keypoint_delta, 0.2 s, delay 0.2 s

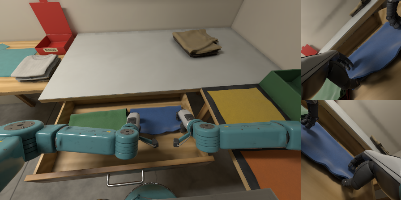R 142 527 265, -1 99 15, -9 -15 98, 43, tips 15 18 124, 21 76 125, 4 75 125. L -65 527 250, -1 99 15, 9 15 -98, 43, tips 15 -18 124, 21 -76 125, 4 -76 125. Base. Head -5 52. Camera 1288, 0 79 61, 100 0 0

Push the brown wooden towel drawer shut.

R500496503502497484501508476t500501501i500499500m500499500 L499496503502497483503509476t500499500i500501500m500501500 B500500500
